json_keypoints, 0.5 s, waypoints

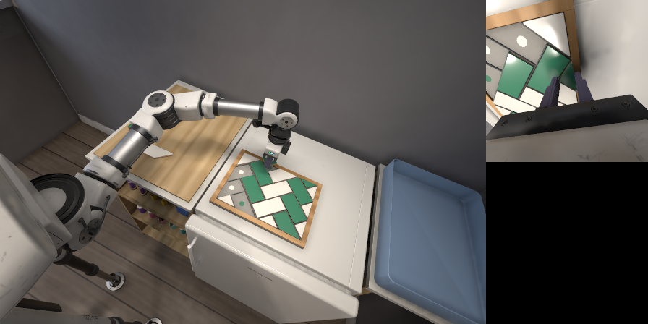R 790 -198 902, 0 1 -100, 95 31 0, 30. Base. Camera 302 -382 1537, 52 31 -80, 65 -75 13
{"arm": {"points": [790.5, -199.2, 1022.1, 766.3, -206.3, 902.1, 814.1, -190.6, 902.1]}, "base": [0.0, 0.0, 0.000]}

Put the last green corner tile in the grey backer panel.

{"arm": {"points": [789.7, -208.7, 1019.1, 770.9, -214.1, 899.1, 809.0, -203.6, 899.2]}}
